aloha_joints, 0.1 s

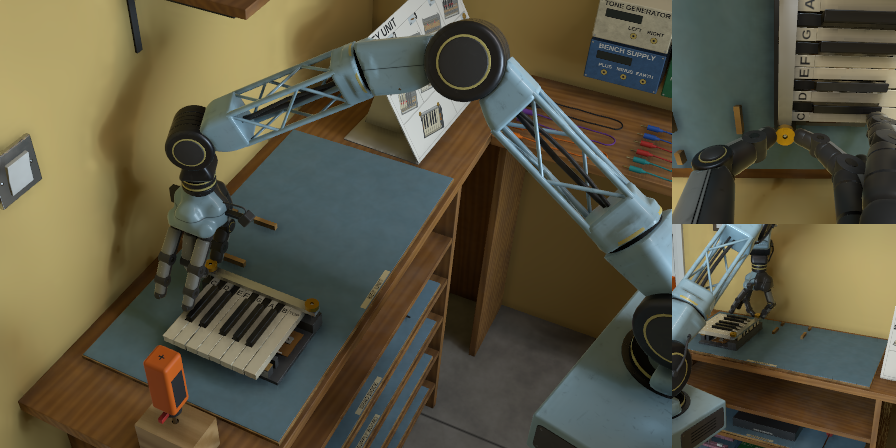R joints -1 51 34 74 -28 63 -64, 821 279 80, -1 1 -100, -20 98 1, 19, tips 0 -21 175, 30 107 171, 0 21 178, -30 106 170. Torso joints 446. Camera -123 1021 1223, 49 -57 -67, -76 -65 0
[-0.016, 0.895, 0.592, 1.290, -0.497, 1.105, -1.116, 0.12, 0.000, -0.021, 0.175, 0.030, 0.107, 0.171, 0.000, 0.021, 0.178, -0.030, 0.106, 0.170, 0.446]

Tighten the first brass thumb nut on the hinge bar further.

[-0.019, 0.907, 0.588, 1.258, -0.500, 1.117, -1.124, 0.00, 0.000, -0.001, 0.167, 0.030, 0.103, 0.173, 0.000, -0.014, 0.162, -0.030, 0.099, 0.175, 0.446]
